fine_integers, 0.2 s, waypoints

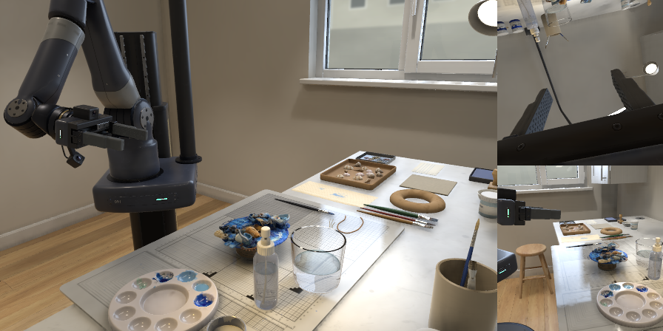R 434 77 987, 33 93 -17, -94 33 -2, 79. Camera 1141 232 1141, -95 10 -30, 11 99 -2
43447,7691,98660,-10691,14784,8722,7884

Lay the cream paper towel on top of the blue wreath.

42126,10102,98361,-12112,14006,8328,3884
